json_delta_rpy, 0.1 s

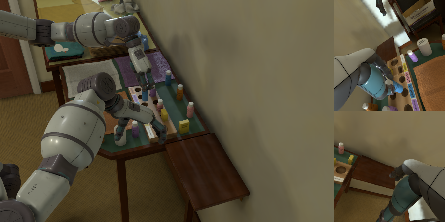R 599 -309 233, 0 0 -100, 96 -28 0, 119, tips 21 -14 152, 30 130 154, 6 130 155. L 720 53 142, 12 -4 -99, -22 97 -6, 15, tips 21 -39 154, 29 -74 154, 5 -74 155. Base. Camera 379 -1128 1134, 26 68 -68, 94 -33 3

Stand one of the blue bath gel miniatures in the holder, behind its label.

{"left": {"position": {"x": -0.1, "y": 0.1, "z": -6.2}, "grip": 0.11}}
